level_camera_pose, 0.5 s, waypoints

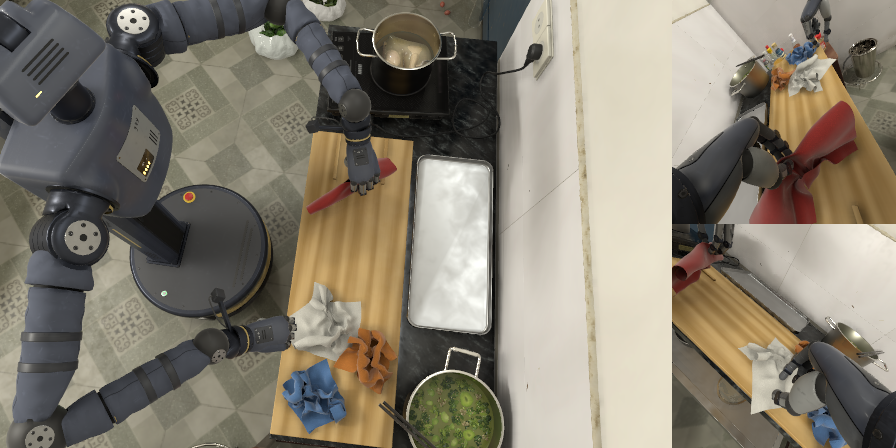R -118 1156 117, 15 98 16, 97 -17 15, 7, tips 15 31 125, 15 62 125, 7 43 74, -10 40 66, -21 39 60. L 58 1112 468, 1 100 -1, -20 1 98, 2, tips 16 -40 122, 21 -56 125, 4 -57 125, -13 -53 122, -28 -55 109. Base. Camera 2007, 1 95 31, 100 -1 0
R470789279515598516597483515007t500500500i500500500m500500500r500500500l500500500 L515778367501600499480501598002t500500500i500500500m500500500r500500500l500500500 B500500500

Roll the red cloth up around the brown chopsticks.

Ri499500500 L516778370501600499501501600000t500498499i500502499m500501500
